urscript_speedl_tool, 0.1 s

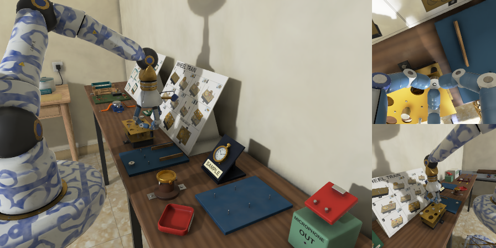R -132 374 862, 0 100 -1, -44 -1 -90, 14, tips 0 -15 132, 13 8 132, -13 7 133. Base. Camera 1303, 0 38 92, 100 1 0

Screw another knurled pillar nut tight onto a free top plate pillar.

speedl(in_tool([0.000, 0.000, 0.000, 0.01, -0.03, -1.99]), a=5)
rq_move(220)
set_thumb([0.000, -0.014, -0.001])
set_index([0.000, 0.000, 0.000])
set_middle([0.000, 0.000, 0.000])
set_base([0.000, 0.000, 0.00])
